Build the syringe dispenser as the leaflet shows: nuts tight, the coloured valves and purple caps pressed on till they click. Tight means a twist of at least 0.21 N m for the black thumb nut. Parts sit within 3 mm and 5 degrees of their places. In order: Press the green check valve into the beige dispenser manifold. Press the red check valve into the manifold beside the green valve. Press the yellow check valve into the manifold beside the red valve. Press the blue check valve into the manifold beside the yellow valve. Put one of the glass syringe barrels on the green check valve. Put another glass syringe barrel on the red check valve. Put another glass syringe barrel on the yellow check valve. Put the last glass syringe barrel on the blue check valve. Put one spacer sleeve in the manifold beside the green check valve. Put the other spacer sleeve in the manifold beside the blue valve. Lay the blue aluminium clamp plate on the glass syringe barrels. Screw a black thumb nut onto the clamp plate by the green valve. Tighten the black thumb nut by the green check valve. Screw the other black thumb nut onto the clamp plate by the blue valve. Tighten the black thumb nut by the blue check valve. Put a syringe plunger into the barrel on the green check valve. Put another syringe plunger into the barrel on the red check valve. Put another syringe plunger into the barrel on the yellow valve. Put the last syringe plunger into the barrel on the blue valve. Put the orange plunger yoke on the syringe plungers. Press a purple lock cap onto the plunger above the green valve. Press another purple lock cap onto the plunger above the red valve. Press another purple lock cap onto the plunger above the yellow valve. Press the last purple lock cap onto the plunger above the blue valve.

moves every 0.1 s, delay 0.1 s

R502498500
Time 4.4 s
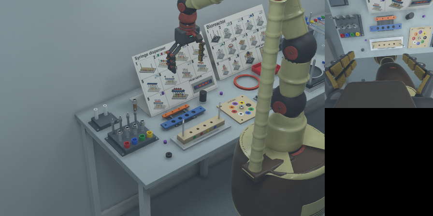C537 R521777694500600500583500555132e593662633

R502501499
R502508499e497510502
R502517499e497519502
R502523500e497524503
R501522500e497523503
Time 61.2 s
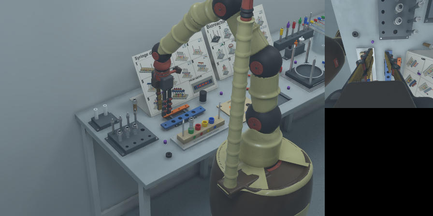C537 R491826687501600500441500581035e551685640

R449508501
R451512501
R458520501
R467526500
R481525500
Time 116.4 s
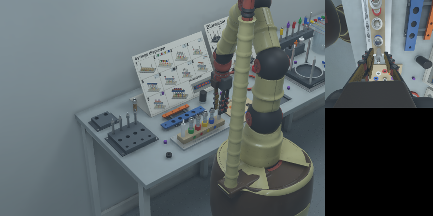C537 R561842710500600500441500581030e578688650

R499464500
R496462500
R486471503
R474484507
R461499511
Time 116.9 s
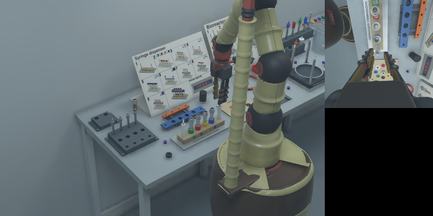C537 R557827711500600501441499581035e578682642

R453509513
R451516513500499501500
R453520512500499501500
R458527510
R463535509
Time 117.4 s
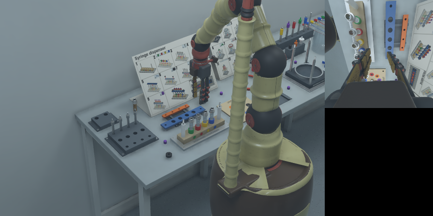C537 R533834718501600499441501580049e565690655

R474541506
R484542504
R493534501
R498523500
R502511500
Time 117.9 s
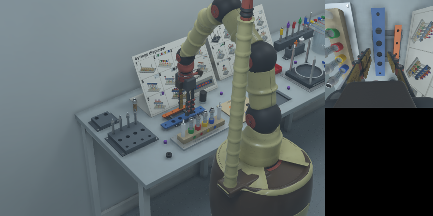C537 R522853721501600499441501580049e555702666

hold
R501499500
hold
R501500500
R502506501
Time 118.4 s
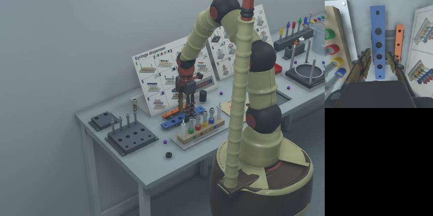C537 R522855721500600500441500580049e555702667

R502512501500501500500
R502513500
R501510500
R501505499
hold
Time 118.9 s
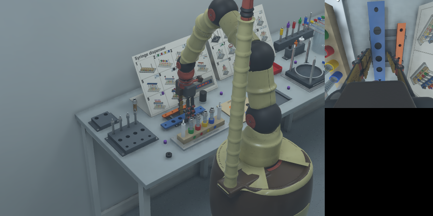C537 R523861721500600500441500581049e553706670

R501498499
R502498499500500500460
R501499499500500500460
R501499500500500500460
hold
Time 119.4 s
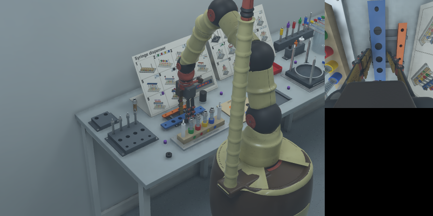C537 R523861721500600500441500581048e553706670

R501498500500500500460
R501498499500500500462
hold
hold
hold
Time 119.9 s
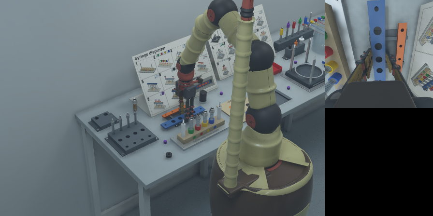C537 R523861721500600500441501581037e553706670

hold
hold
hold
R501486499
R502472498
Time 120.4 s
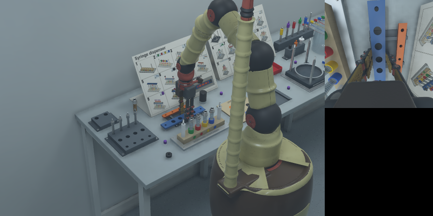C537 R523860721501600499441501581037e554705669

R505456495
R510448489
R516446481
R521452473500500500500
R526460467
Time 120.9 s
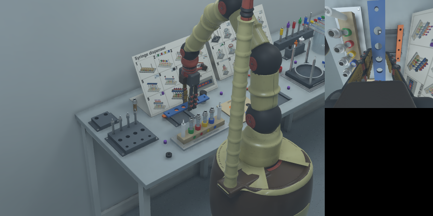C537 R528836713500600501441499581037e564689652

R529467463
R530477463
R527487467
R518500477
R510510488
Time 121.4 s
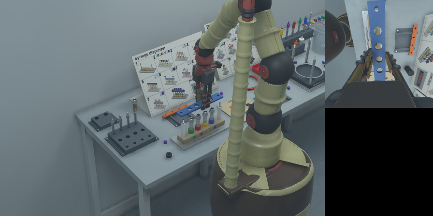C537 R541827697500600501441499581037e575681634

R504510496
R502503499
hold
hold
hold
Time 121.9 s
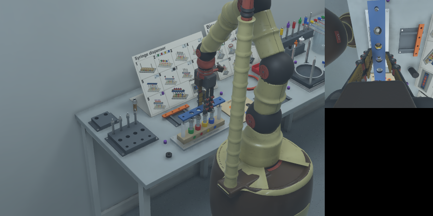C537 R542830696500600500441500581037e575682635

R501503499
R500508499
R501512499
R501512500
R501512500
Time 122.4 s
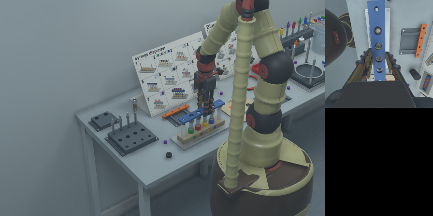C537 R542834695500600500441500581037e573683638

R501511499
R501507499
hold
hold
R501501499500500500512
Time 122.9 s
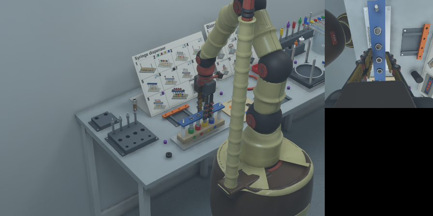C537 R542838696500600500441500581037e572685641

hold
hold
hold
hold
hold
R502498499
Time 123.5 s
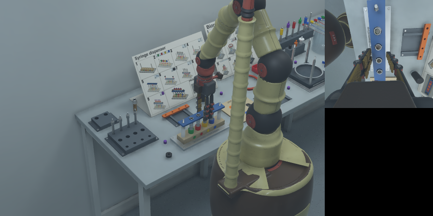C537 R541839696500600500441500581049e571685641

hold
hold
R501498500
hold
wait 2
R501487499
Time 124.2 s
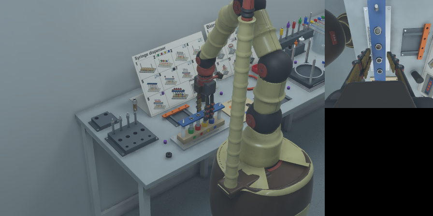C537 R542838696500600500441500581049e572685641

R500474499500500500489
R497464496
R493463491
R483472480
R473485470
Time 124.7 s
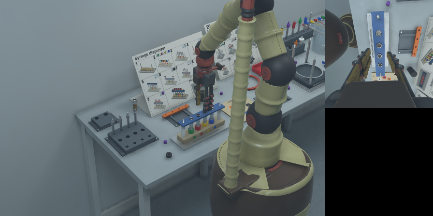C537 R538823692500600501441499581048e577679629

R466499462
R463506460
R463511458
R464514458
R465519460
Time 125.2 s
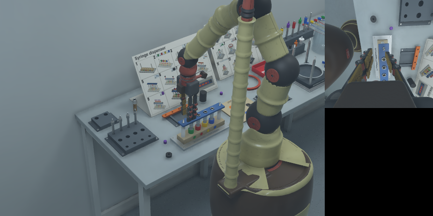C537 R519827672502600501441500581038e571680625

R466524462
R470532466
R476539471
R484545480
R491545487
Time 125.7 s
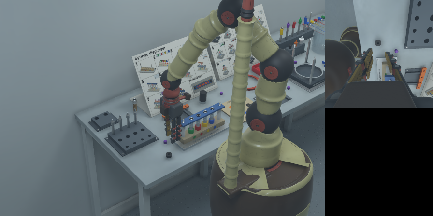C537 R504844656502600501441500581038e553688629

R497537493
R500526497
R502513499
hold
hold
